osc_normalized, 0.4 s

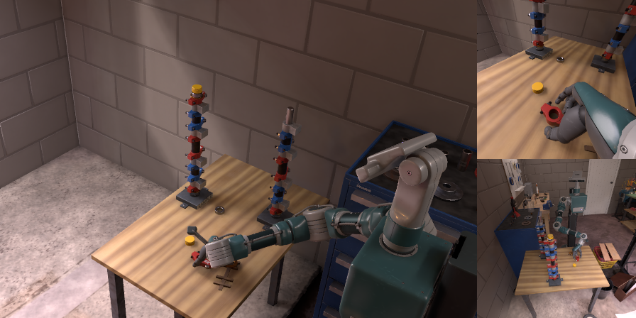R 635 -98 24, 49 8 -87, 16 -99 0, 34, tips 15 13 124, 15 81 126, 6 43 74, -10 40 66, -21 39 60. Base. Camera -70 888 1248, 42 -71 -57, -83 -55 6

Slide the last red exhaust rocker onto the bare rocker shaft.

[0.001, 0.000, -0.018, 0.000, 0.000, 0.000, 0.68, 0.000, 0.084, -0.003, -0.003, -0.091, 0.000, 0.000, 0.000, 0.000, 0.000, 0.000, 0.000, 0.000, 0.000, 0.000, 0.000, 0.000, 0.000]
